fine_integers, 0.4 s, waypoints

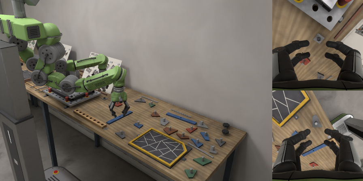R 277 -523 154, 0 0 -100, -81 58 1, 37, tips 19 -27 147, 18 27 147, -18 26 146, -18 -26 146. L 552 -80 83, -1 0 -100, 87 49 -1, 40, tips 18 28 131, 18 -28 131, -18 -28 131, -18 28 131. Base. Camera -615 -1418 873, 69 59 -41, 65 -76 0
27731,-52338,15351,14310,-27945,-90,3708,1889,-2651,14651,1842,2657,14655,-1842,2642,14625,-1842,-2586,14607,55225,-7970,8292,-15835,-27021,57,3977,1816,2763,13068,1842,-2814,13126,-1842,-2822,13107,-1842,2837,13105,0,0,0

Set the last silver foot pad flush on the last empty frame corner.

27659,-52304,15388,14307,-27946,-82,3695,1891,-2582,14645,1842,2605,14648,-1842,2590,14618,-1842,-2548,14597,55442,-8111,6307,-16093,-26991,82,3990,1817,2776,13070,1842,-2823,13117,-1842,-2831,13098,-1842,2846,13096,0,13,-1
